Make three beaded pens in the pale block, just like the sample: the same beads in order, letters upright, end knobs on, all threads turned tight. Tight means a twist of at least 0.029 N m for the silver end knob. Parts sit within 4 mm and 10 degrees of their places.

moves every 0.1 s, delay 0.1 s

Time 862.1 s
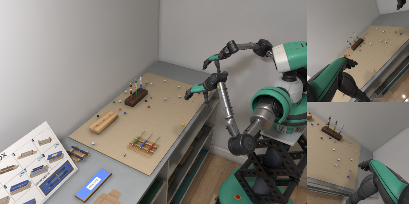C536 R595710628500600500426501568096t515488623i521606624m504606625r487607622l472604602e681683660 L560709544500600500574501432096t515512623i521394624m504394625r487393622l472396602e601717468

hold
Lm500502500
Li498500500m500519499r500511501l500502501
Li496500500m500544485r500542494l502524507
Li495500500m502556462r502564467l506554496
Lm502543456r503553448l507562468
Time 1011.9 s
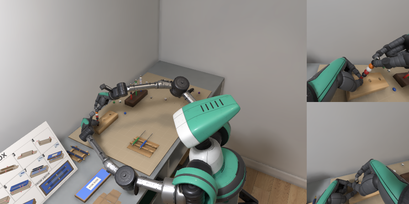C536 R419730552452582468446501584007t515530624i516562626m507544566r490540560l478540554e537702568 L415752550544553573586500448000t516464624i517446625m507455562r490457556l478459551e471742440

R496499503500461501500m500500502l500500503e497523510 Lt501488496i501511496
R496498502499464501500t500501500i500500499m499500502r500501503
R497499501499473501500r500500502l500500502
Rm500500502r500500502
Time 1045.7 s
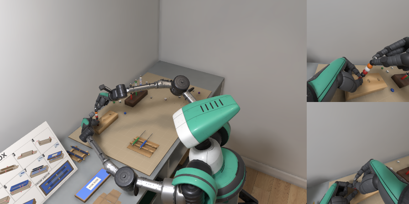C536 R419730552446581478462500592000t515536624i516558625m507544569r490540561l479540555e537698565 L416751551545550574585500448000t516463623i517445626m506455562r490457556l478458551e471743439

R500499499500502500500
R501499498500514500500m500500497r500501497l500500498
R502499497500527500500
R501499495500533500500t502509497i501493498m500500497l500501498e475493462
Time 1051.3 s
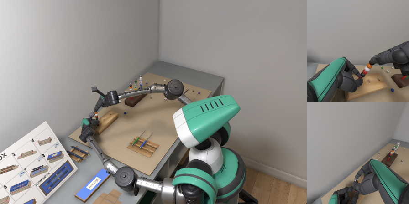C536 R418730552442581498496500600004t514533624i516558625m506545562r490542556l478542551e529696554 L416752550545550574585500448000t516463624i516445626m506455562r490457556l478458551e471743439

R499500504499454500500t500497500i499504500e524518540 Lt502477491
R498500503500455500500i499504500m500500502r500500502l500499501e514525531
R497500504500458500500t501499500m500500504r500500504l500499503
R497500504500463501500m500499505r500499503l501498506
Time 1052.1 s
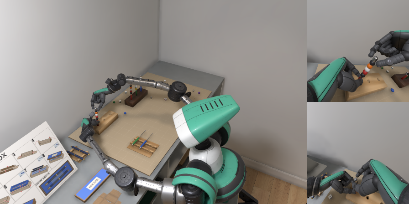C536 R418730553475581447410500543009t515530624i515564626m507543570r490540563l478540556e535713572 L416751551545550574586500448000t516463624i516445625m506455562r490457556l478458551e471743439

R500500500500500500500m500500502r500500502
Rl500500502
Rm500500502
Rt500502500i500497500r500500501l501499502
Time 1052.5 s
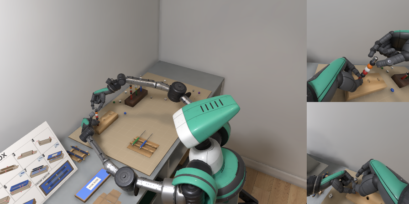C536 R418730553476581447409500542009t515530624i515564626m507544572r490540565l478540557e534714572 L416751550545550574585500448000t516463624i516445625m506455562r490457556l478458551e471743439

Rt500504500i500494500
R500499500t500504500
R500498500500501500500t500504500i501494500
R501499499500503500500t500504500i501494500
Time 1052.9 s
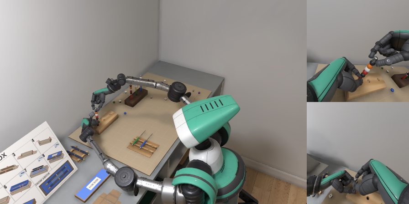C536 R418730553476581447409500542004t515533624i516560626m507544574r490540566l479539560e534714572 L416751550545550574585500448000t516463624i516445626m506455562r490457556l478458551e471743439

R502499499500512500500t500499500
R503499498500522500500t501504499i501495498r500500499l500500499e512480501
R503500497500531500500t501509497i501492496m500500497r500500497l500500498
R503500496500536500500l501500497
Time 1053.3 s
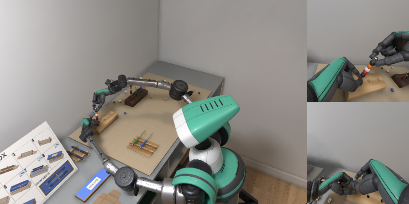C536 R418730553467581452418500558003t515532625i516556626m507544574r490540566l479539560e538709573 L416751550545550574585500448000t516463624i516445625m506455562r490457556l478458551e471743439

R503499497500535500500t501511497i501492497m500500497r500500497
R502499497500530500500m500500497r500500497l501500497e492479478
R501499498500519500500t502509498m500500497
R501498499501508500500i501491497m500500497r500500497l500500498
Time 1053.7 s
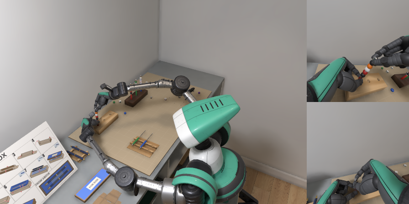C536 R418730553447581473455501589000t514535624i516557625m507544571r491540562l480539556e537699566 L416751550545550574585500448000t516463624i516445625m506455562r490457556l478458551e471743439

Rt503508498m500500497r499500497l500500498
hold
R500499500m500500497r500501497l500501498
hold
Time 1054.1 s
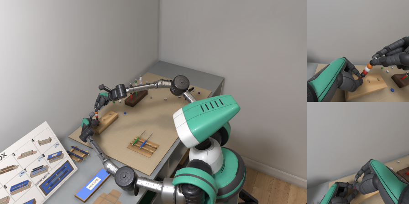C536 R418730553446581478462500592001t514535624i516557625m507544567r490540559l479539554e536698564 L416751551545550574585500448000t516463624i516445625m506455562r490457556l478458551e471743439

R500499499500505500500m500500497r500501498
R501499498500519500500t502509497r499501499l500501499
R502499496500530500500
R501498495500534500500m500501499r500501499l500501499
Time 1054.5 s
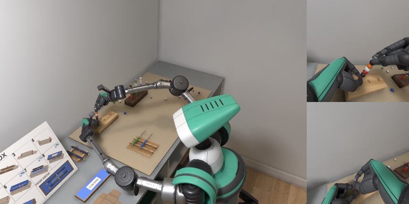C536 R418730553444581484473500596001t515535624i516557625m507544564r490541557l479540552e534697561 L416751551545550574585500448000t516463624i516445625m506455562r490457556l478458551e471743439

R500499496500530500500
R500499498500517500500e483507480
Rt503509498r500502499l500501499
hold
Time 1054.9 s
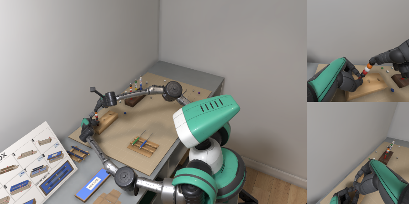C536 R418730552442581507512500599001t514535624i516557625m507545563r490542556l478541551e525698548 L416751550545550574585500448000t516463624i516445625m506455562r490457556l478458551e471743439

R501499499
hold
hold
R501499499
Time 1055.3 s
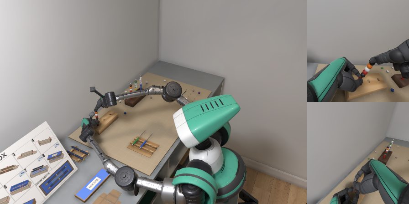C536 R418730552442581507513500599001t515535624i516557625m507545563r490543556l478542550e524698548 L416751551545550574585500448000t516463624i516445626m506455562r490457556l478458551e471743439

hold
hold
hold
R500499500500497500500t502505499i501495499
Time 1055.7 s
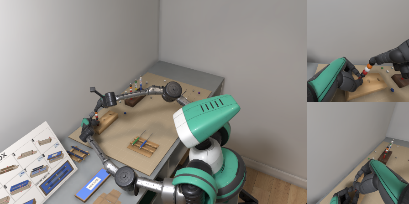C536 R418730552442581507513500599001t515535624i516557625m507545563r490543556l478542550e524698548 L416751550545550574585500448000t516463624i516445625m506455562r490457556l478458551e471743439

R500499501500492500500t500501500i500499500
R500499503500479500500t500499500i500501500
R500499504500466500500t500499500i500501500
R500500505500458500500t500498500i500502500e530509544
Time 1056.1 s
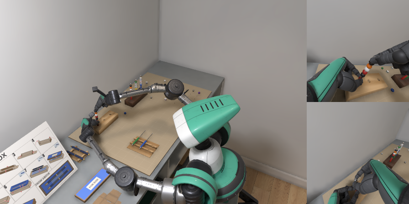C536 R418730552442581494490500600003t515533625i516558626m507545563r490543556l478542550e528698554 L416751550545550574585500448000t516463624i516445625m506455562r490457556l478458551e471743439

R499500505500455500500t500498500i499503500e526516539 Lt501477490i505525487
R498500503500455500500t500496500i499505500m500499503r500498502l500499502e516523531
R497500504500457501500r500499504l500499503
R497499504499462501500m499499507r500498507l501498506
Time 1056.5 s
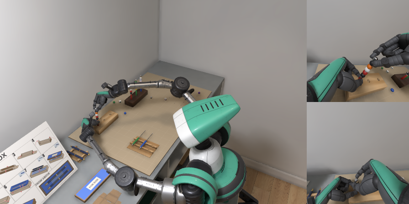C536 R418730552458582460432500573008t515530625i515562626m507545565r490542557l478542551e538704570 L416751550545550574585500448000t515464624i516445625m506455562r490457556l478458551e471743439

R498500503499468501500m499500505l500499503
R498500501499480501500l501498504
R499500500500492501500m500500502r500500502l501498503
Rt500501500m500500502r500500502l501499503
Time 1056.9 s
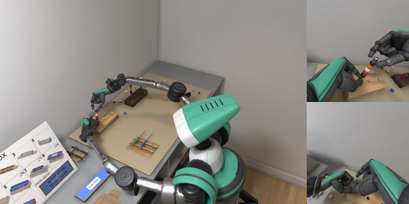C536 R417730553475581447409500542010t515529625i515564626m506544570r490541563l478539556e534714572 L416751551545550574585500448000t515464624i516446625m506455562r490457556l478458551e471743439

R501500500m500500502
Rt500503500i500496500m500500503r500499502l500501502
R501500500t500506500i501493500m500500503
R502498498499501499500t500506500i501493500l500500501
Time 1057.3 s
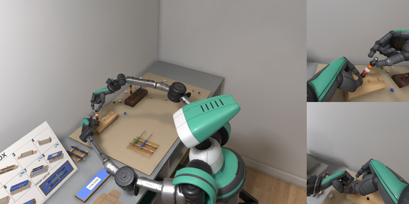C536 R418730553475581447409499541007t515531625i515562626m506544573r490540565l479539559e534714572 L416751551545550574585500448000t515464624i516446625m506455562r490457556l478458551e471743439

Rt500506500i501492500
R501499499500501500500t501502499
R501499500500502500500t501506498i501493497m500500499l500500499
R501500500500503500500t501511496i502489495m500500497r500500497l501500497
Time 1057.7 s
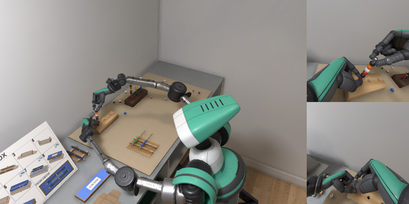C536 R418730552475581446410500543002t515534625i516557627m506544574r490540566l479539560e535714572 L416751550545550574585500448000t515464624i516446625m506455562r490457556l478458551e471743439

R501500499500511500500i501491496
R502499499500521500500t502512497i502490497m500500497e512482501
R503499498500530500500t502511497m500500497r500500497l501500497 Lt502476490i504524489
R504499496500536500500m500500497
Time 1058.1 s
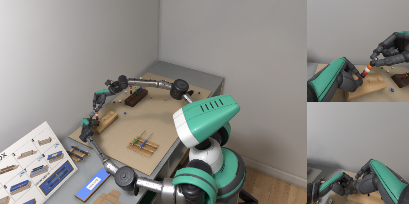C536 R418730552464581453422501562000t514535624i516557626m506544571r491540563l479539557e538710573 L416751551545550574585500448000t515464624i516446625m506455562r490457556l478458551e471743439

R503499496500536500500
R502499497500531500500i501489496m500500497r499500497l500500498e490480478
R501500498500519499500
R500499499501508499500
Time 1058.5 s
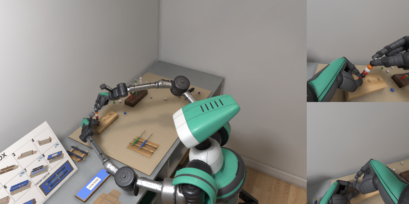C536 R419730552446581475459501591000t514535624i516556626m506544568r490540560l479539554e537700567 L416751550545550574585500448000t515463624i517445626m506455562r490457556l478458551e471743439

Rt502508498i501492497m500500497r500501498l500501499
R501500500500500500500t502506499i501494498m500500498r500502499
Rm500500499r500502500l500501500
Rm500500502r500501502l500501501
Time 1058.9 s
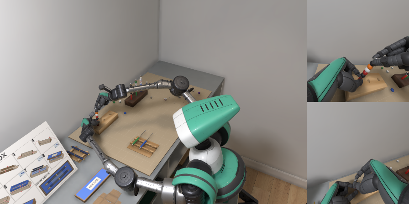C536 R419730552446581478462500593001t514534625i516557626m506544565r490540558l479540553e536699565 L416751550545550574585500448000t515463624i517445626m506455562r490457556l478458551e471743439

hold
hold
R500500500 Lt504476490i504525487
R500500501
hold
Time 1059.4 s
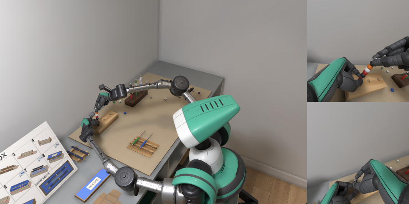C536 R419730552446581478462500593001t514534625i516557626m506544567r490541560l478541554e536699565 L416751550545550574585500448000t515464624i517445626m506455562r490457556l478458551e471743439

Rt503507498m500500501r500500501l501499501
hold
hold
R501500498500514500500
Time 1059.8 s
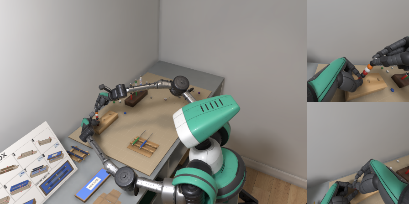C536 R419730552446581477462500593001t515534625i516557626m506544568r490541560l479540555e536699565 L416751551545550574585500448000t515464624i516446625m506455562r490457556l478458551e471743439

R501500497500529500500
R500499495500535500500e474492460 Lt503476490i505524488
R500499495500533500500
R501499497501521500500t501508498i501492498m500500499r500500499l500501499
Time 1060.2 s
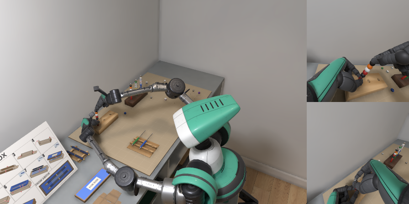C536 R419730552441581500501501600001t515534625i516557626m506544568r490541561l479540555e530697555 L416751550545550574585500448000t515464624i516446625m506455562r490457556l478458551e471743439

Rt501509497i501491497
Rt501510497i501490497m500500498r500501498l500501498
Rm500500498
Rt501507498i501493498
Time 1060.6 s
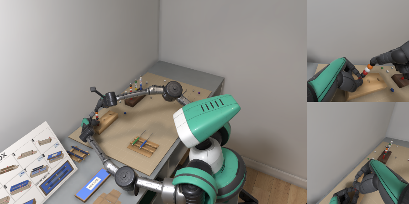C536 R419730552442581508513500599001t515535625i516557626m506544566r490542559l479541553e525697548 L416751551545550574585500448000t515464624i516446625m506455562r490457556l478458551e471743440

R500500499500497500500t500502499i500497499m500500501r500499500l500500501
R500500501500492500500t500499500i500501500r500499501
R500500503500479500500t500499500
R500500505500466500500t500498500i500502500e527502540
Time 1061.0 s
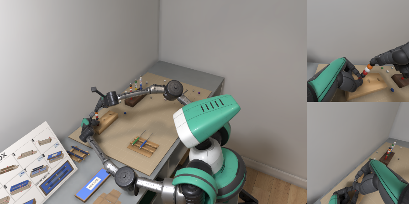C536 R419730552442581502504500600003t515533625i516558626m506544567r490541559l478541554e526697550 L416751550545550574585500448000t515464624i516446625m506455562r490457556l478458551e471743439

R500500505499458500500t500498500i499503500e530509544
R499501504499455500500t500495500i499507500m500500501r500500501l500499501e525519541
R497500504500455500500i499506499m500500502r500499503l501499503e516525532
R497500504500457500500t501498500m500500502r500498503l501498503e505527521
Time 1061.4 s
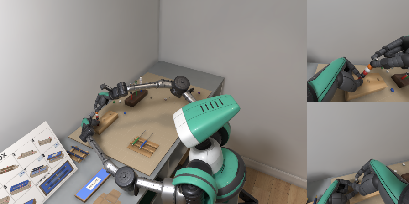C536 R419731552452582467445501583008t515530625i515562626m506544568r490541560l478540555e537701567 L416751551545550574585500448000t515464624i516446625m506455562r490457556l478458551e471743439

R497499504499462501500m500500502r500498503l500499504
R497499503499468502500t500501500i500501500m500500502r500500502l500500502
R498500501499480502500i500499500m500500502r500500502l500500502
R499500500500492501500i500499500m500500502
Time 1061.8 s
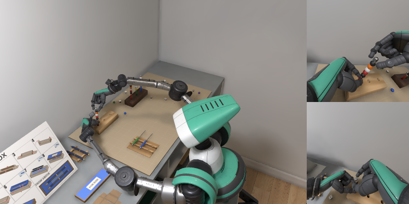C536 R418730552474581447411501545011t515529625i515565625m507544570r491539564l479539558e536712573 L416751551545550574586500448000t515464624i516446625m506455562r490457556l478458551e471743439

Rm500500502r500500502
hold
Rt500503500i500498500m500499503r499501501
R501499501t500506500i500495500
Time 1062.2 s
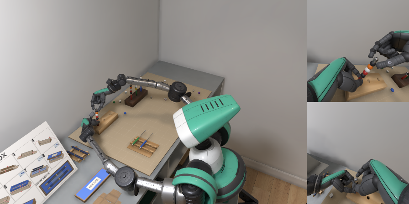C536 R418730552476581447409500542010t515529625i515564625m507544572r491539566l479539559e535714572 L416751550545550574585500448000t515464624i516446625m506455562r490457556l478458551e471743439

R501498501499501500500t500506500
Rt500506500i501495500
R501499500500501500500t500506500i501495500
R501499500500502500500t500501499i501495500
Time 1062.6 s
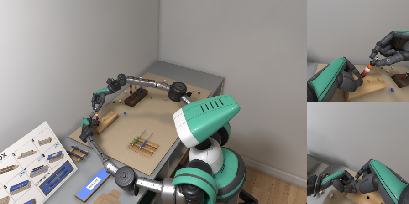C536 R418730553475581446410500543001t515535625i516559626m507543575r490540566l479539559e535714573 L416751550545550574586500448000t516464624i516445625m506455562r490457556l478458551e471743439

R501499500500503500500t500505498i500496498m500500499
R501499499500510500500t501509497i501492497m500500497r500500497l500500498
R502499498500520500500t501512497l501500497
R504499497500530500500i501492497m500500497e512474496
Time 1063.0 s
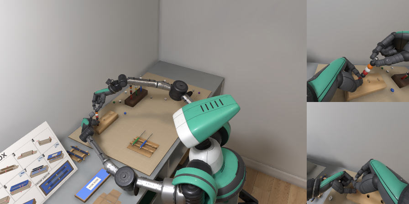C536 R418730553469581450415501553000t514536625i516558625m507543573r490540564l478539558e537712573 L416751551545550574585500448000t516464624i516446625m506455562r490457556l478458551e471743439

R504499497500537499500t502509497m500500497r500500497l501501497
R503499497500536499500m500500497
R501499497501531500500m500500497r500500497l500500498
R501499498501520500500t503509497m500500497r500501497l500500498
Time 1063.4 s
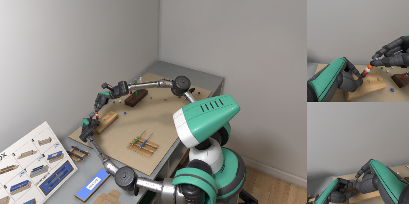C536 R419730552449581471451501587000t514536624i516558625m507544569r490540561l479540555e539702569 L416751551545550574585500448000t515464624i516445625m506455562r490457556l478458551e471743439

hold
Rm500500497r500501497l500501498
hold
R500499499500500500500m500500497r500501498l500501498
